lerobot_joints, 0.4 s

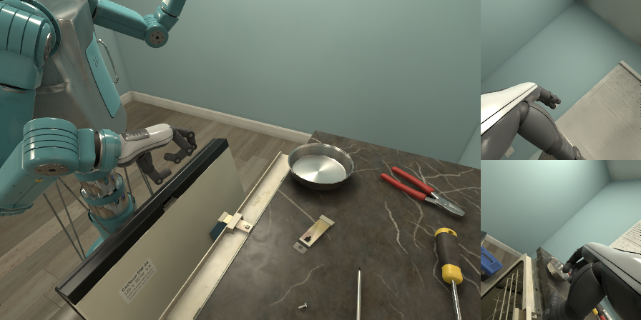R joints -23 16 64 137 84 -77 -38, 291 -423 183, 46 8 -89, 84 28 46, 25, tips 17 19 106, 17 74 107, 6 44 74. L joints 56 19 -6 100 76 -57 67, 566 111 507, 1 -100 9, -100 -2 -8, 96, tips 15 12 123, 21 -106 124, 4 -106 125. Torso joints 357. Camera 293 -885 546, 19 76 -62, 96 -28 -4
{"right_j1.pos": -23.4, "right_j2.pos": 16.2, "right_j3.pos": 64.2, "right_j4.pos": 136.8, "right_j5.pos": 83.9, "right_j6.pos": -76.6, "right_j7.pos": -38.1, "right_grip.pos": 26, "right_thumb_x.pos": 16.9, "right_thumb_y.pos": 19.1, "right_thumb_z.pos": 106.3, "right_index_x.pos": 16.6, "right_index_y.pos": 74.5, "right_index_z.pos": 107.0, "right_middle_x.pos": 6.1, "right_middle_y.pos": 43.8, "right_middle_z.pos": 74.5, "left_j1.pos": 55.7, "left_j2.pos": 19.3, "left_j3.pos": -6.4, "left_j4.pos": 99.7, "left_j5.pos": 75.9, "left_j6.pos": -56.7, "left_j7.pos": 67.0, "left_grip.pos": 100, "left_thumb_x.pos": 15.1, "left_thumb_y.pos": 11.9, "left_thumb_z.pos": 123.1, "left_index_x.pos": 21.2, "left_index_y.pos": -105.6, "left_index_z.pos": 124.3, "left_middle_x.pos": 4.1, "left_middle_y.pos": -106.1, "left_middle_z.pos": 125.3, "t1.pos": 357.5}

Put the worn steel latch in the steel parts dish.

{"right_j1.pos": -24.0, "right_j2.pos": 16.4, "right_j3.pos": 45.6, "right_j4.pos": 137.0, "right_j5.pos": 62.3, "right_j6.pos": -71.8, "right_j7.pos": -58.6, "right_grip.pos": 26, "right_thumb_x.pos": 16.9, "right_thumb_y.pos": 18.8, "right_thumb_z.pos": 106.4, "right_index_x.pos": 16.7, "right_index_y.pos": 74.6, "right_index_z.pos": 107.0, "right_middle_x.pos": 6.1, "right_middle_y.pos": 43.9, "right_middle_z.pos": 74.8, "left_j1.pos": 55.7, "left_j2.pos": 19.3, "left_j3.pos": -6.5, "left_j4.pos": 99.7, "left_j5.pos": 75.9, "left_j6.pos": -56.7, "left_j7.pos": 67.0, "left_grip.pos": 100, "left_thumb_x.pos": 15.1, "left_thumb_y.pos": 11.9, "left_thumb_z.pos": 123.1, "left_index_x.pos": 21.2, "left_index_y.pos": -105.6, "left_index_z.pos": 124.3, "left_middle_x.pos": 4.1, "left_middle_y.pos": -106.1, "left_middle_z.pos": 125.3, "t1.pos": 357.3}
